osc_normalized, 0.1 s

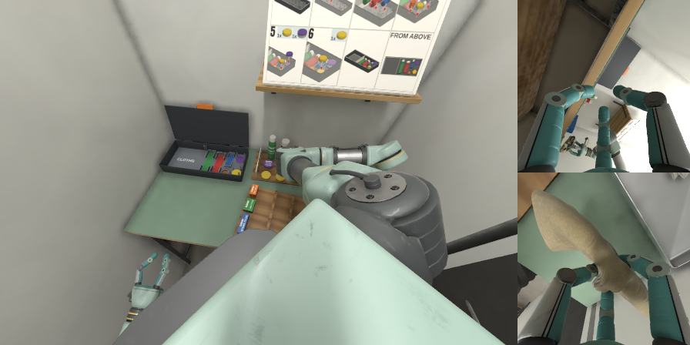R 92 -568 915, -2 3 -100, -53 -85 -1, 15, tips 0 -10 147, 27 12 145, 4 6 144. L 439 110 812, 66 -75 0, 66 58 49, 33, tips 0 25 147, 21 -12 147, -22 -12 147. Base. Head -42 52. Camera 80 -52 1538, 46 -41 -79, -67 -74 0

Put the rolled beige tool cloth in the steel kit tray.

[0.004, -0.004, 0.000, 0.000, 0.000, 0.000, 0.71, 0.000, 0.000, 0.000, 0.000, 0.000, 0.000, 0.000, 0.000, 0.000, 0.000, 0.000, 0.000, 0.000, 0.000, 0.000, 0.53, 0.000, 0.000, 0.000, 0.000, 0.000, 0.000, 0.000, 0.000, 0.000, 0.000, 0.000, 0.000, 0.000, 0.000]
